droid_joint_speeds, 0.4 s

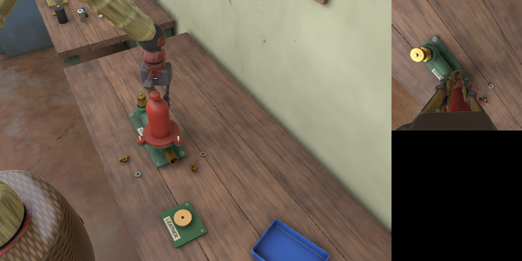R joints -7 25 33 82 0 38 -27, 632 80 131, 0 0 -100, 56 -83 0, 21. Torso joints 356. Camera 100 -603 902, 49 48 -72, 67 -74 -3

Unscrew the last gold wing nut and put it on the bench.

[0.00, -0.01, -0.01, 0.00, 0.00, 0.02, 0.03, 0.84, 0.000]
